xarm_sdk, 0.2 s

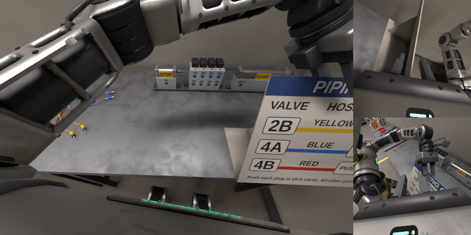R 255 -335 402, 30 83 -47, 94 -34 0, 28. L 350 -287 251, -30 -70 -65, -86 -9 50, 40. Base. Head 8 53. Camera 113 10 402, 59 8 -80, 14 -99 0
right.set_servo_cartesian([255.0, -335.2, 402.0, 179.8, -62.2, 70.3])
right.set_gripper_position(217)
left.set_servo_cartesian([349.8, -287.1, 251.1, 142.2, -35.3, -59.9])
left.set_gripper_position(307)
base.move(0.0, 0.0, 0.0)
head.move(8.1, 53.3)

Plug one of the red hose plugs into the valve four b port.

right.set_servo_cartesian([255.0, -335.0, 402.1, 179.8, -62.2, 70.3])
left.set_servo_cartesian([361.3, -260.5, 275.2, 142.5, -35.4, -60.3])
left.set_gripper_position(204)
base.move(-0.1, 0.0, 0.0)
